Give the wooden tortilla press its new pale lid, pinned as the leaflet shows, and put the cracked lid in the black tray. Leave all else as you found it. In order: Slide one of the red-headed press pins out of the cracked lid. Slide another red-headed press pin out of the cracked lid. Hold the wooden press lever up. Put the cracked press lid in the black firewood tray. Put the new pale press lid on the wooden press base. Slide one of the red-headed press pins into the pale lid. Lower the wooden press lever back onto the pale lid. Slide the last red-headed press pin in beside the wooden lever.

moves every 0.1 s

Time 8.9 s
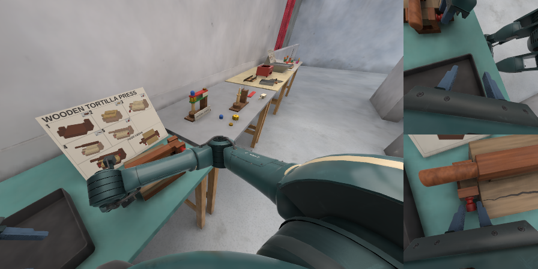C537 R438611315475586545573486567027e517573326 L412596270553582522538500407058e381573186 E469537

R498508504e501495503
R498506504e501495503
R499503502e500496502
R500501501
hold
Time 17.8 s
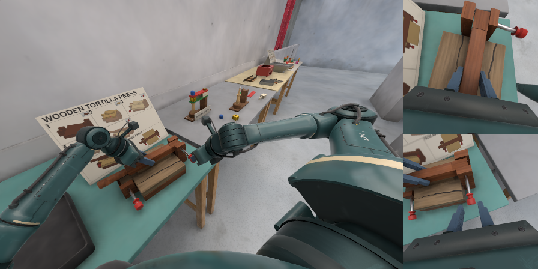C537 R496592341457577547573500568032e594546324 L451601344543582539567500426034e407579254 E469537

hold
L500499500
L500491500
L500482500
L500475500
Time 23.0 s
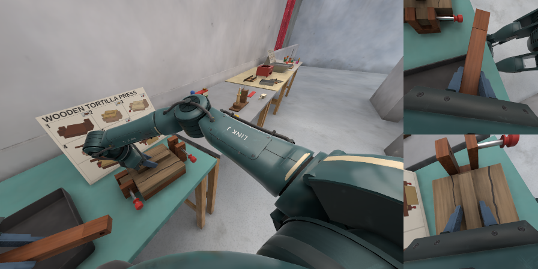C537 R450607346543581540568500426040e498539322 L412596270553582522538500408034e381573186 E469537

hold
hold
hold
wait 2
R500497501
R500489500
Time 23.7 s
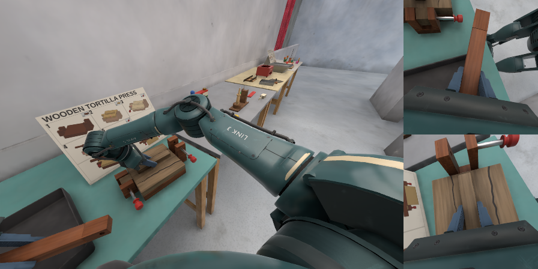C537 R450607346543581540568501427030e498539322 L412596270553582522538500408034e381573186 E469537

R499479499
R498473498 L500499499
R498468494
R499464489
R504462482e505474500
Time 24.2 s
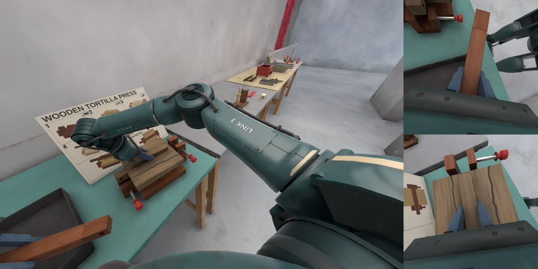C537 R450594344543581539568500426030e499532322 L412596270553582522538500408034e381573186 E469537

R513463474501499499500e512471503
R522469479501494499500e521471508
R526479495500488500500
R527488510499484500500
R524492517500482499500
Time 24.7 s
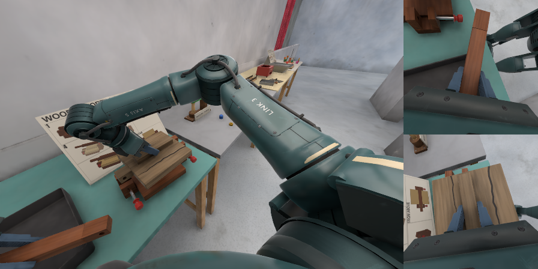C537 R460581338536581546578501438030e512519327 L412596270553582522538500408034e381573186 E469537

R523494519500481499500
R522494519500481500500
R522494519500482500500
R522494518500482499500
R521494518500482499500
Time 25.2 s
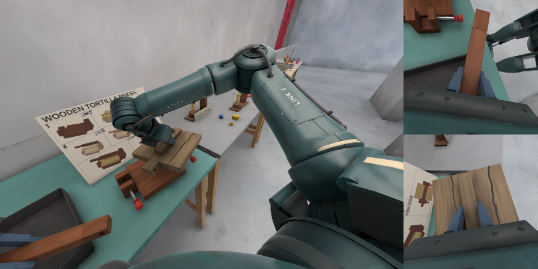C537 R470580347520581555594500465030e532515334 L412596270553582522538500408034e381573186 E469537

R521494518501482500500
R521495518501482500500
R522494518500482500500e546499500
R522494517500482500500e547501498
R522494517500482500500e547505496
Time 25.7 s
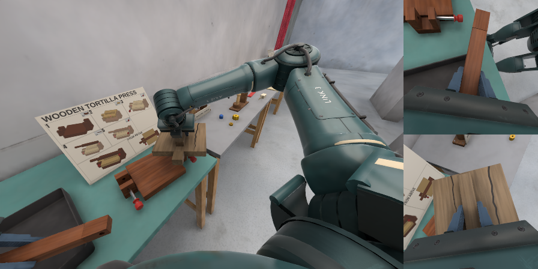C537 R483578358498581558600500502030e556516335 L412596270553582522538500408034e381573186 E469537

R521495516500482500500e545508494
R519494515501483500500e542506491
R516494512501486500500
R512495509501490500500
R508496506501494500500
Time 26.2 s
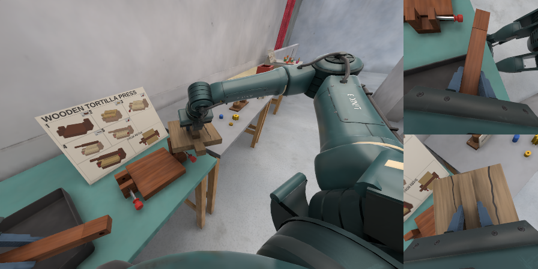C537 R492576366482581556595500530030e575519331 L412596270553582522538500408034e381573186 E469537

hold
R501497499500499500500
hold
hold
hold
B500500502
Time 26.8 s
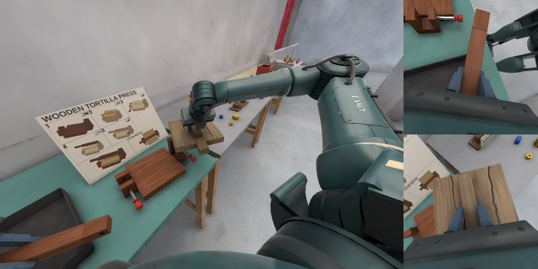C537 R492576366481581555594500533030e577520331 L412596270553582522538500408034e381573186 E469537

B499500507
B498500516
B497500525
B496499533
B496499541
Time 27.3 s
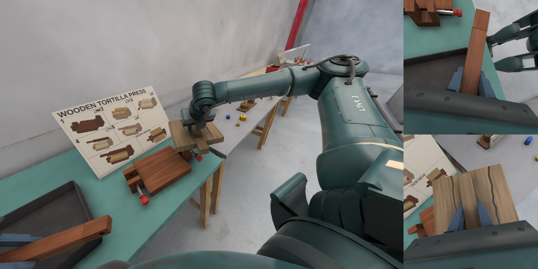C537 R492576366481581555595500533030e576520331 L412596270553582522538500408034e382573184 E469537

B495499548
B494500555
B493499561
B492499568
B492499573
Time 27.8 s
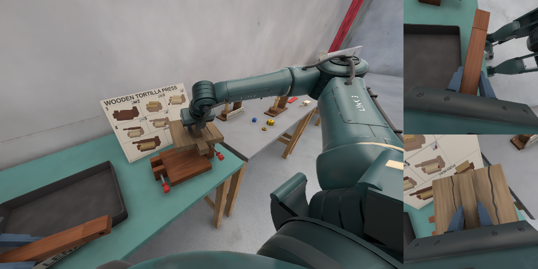C537 R492576366481581555595500533030e577520331 L412596270553582522538500408034e381573186 E469537

B492499577
B491499580
B491499583
B490499586
B491498586
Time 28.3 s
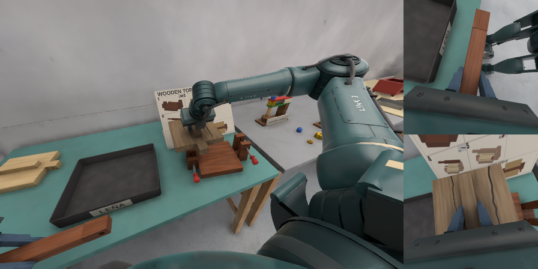C537 R492576366481581555595500533030e577520331 L412596270553582522538500408034e381573186 E469537

B490498586
B491498585
B491499583
B491499582
B491499578
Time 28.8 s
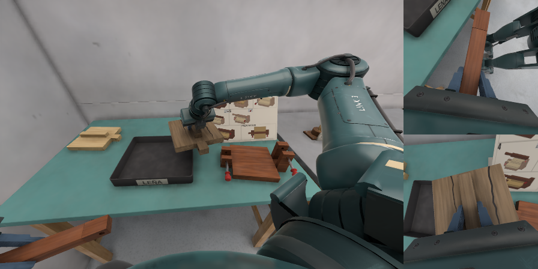C537 R492576366481581555595500533030e574520332 L412596270553582522538500408034e382573182 E469537

B492499574
B493499568
B493499563
B493499557
B494499550
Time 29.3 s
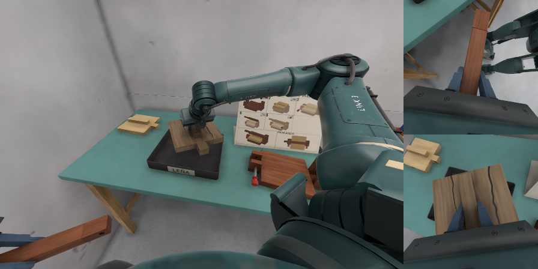C537 R492576366481581555595500533030e575520332 L412596270553582522538500408034e382573183 E469537

B496500542
B497500535
B497500526
B498500518
B499500509
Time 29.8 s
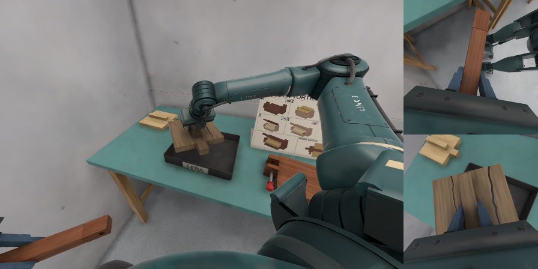C537 R492576366481581556595500533030e577520331 L412596270553582522538500408034e381573186 E469537

R500498500
hold
hold
hold
R500498499
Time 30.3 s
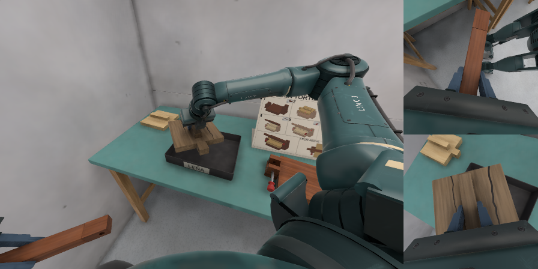C537 R492576366481581555595500533030e577520331 L412596270553582522538500408034e381573186 E469537

R502501502500496500500
R504504504500491500500
R506508508501486500500
R507510509501483501500
R508511510500481501500
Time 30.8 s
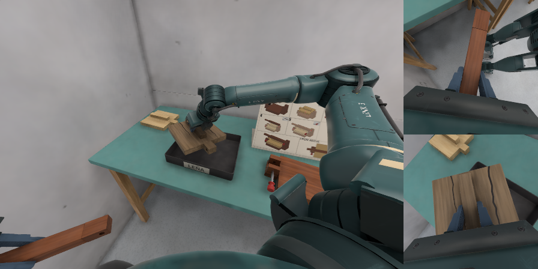C537 R495581370469581550585500553030e584525329 L412596270553582522538500408034e381573186 E469537

R509511510500481500500
R508511511501481500500
R508512511500480500500
R509512511500480500500
R509512510501480501500
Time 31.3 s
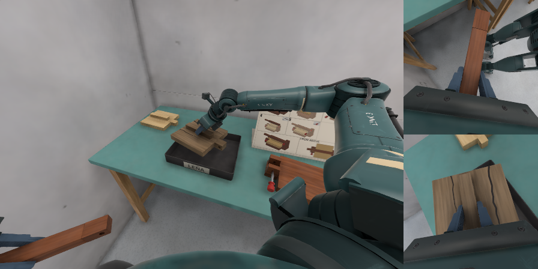C537 R499588376453581535560500580030e591531325 L412596270553582522538500408034e381573186 E469537

R509511509501480501500
R509512509501481500500
R508516508501484500500e498505502
R506522506501488500500e495505504
R504528503501493500500e494508505
